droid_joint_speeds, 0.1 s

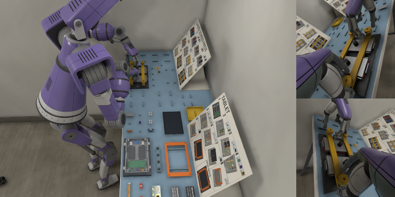R joints 26 12 -50 130 -6 -91 29, 331 34 55, 1 0 -100, 92 39 1, 38, tips 15 20 125, 24 74 126, 6 74 126, -10 40 66. L joints 40 53 -30 107 79 -67 -43, 421 202 54, 0 1 -100, -33 94 1, 38, tips 16 -20 124, 24 -73 125, 6 -73 125, -10 -40 65. Torso joints 476. Base. Camera -151 -986 1112, 34 58 -74, 86 -51 0

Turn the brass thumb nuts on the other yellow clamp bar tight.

[0.00, 0.00, 0.00, -0.01, 0.01, 0.00, 0.00, 0.60, 0.000, 0.000, 0.000, 0.000, 0.000, 0.000, 0.000, 0.000, 0.000, 0.000, 0.000, 0.000, -0.01, 0.01, 0.01, -0.01, 0.01, 0.00, -0.02, 0.65, -0.011, -0.027, 0.000, 0.000, 0.030, 0.001, -0.001, 0.028, 0.000, 0.000, 0.000, 0.000, 0.000, 0.000, 0.000, 0.00]
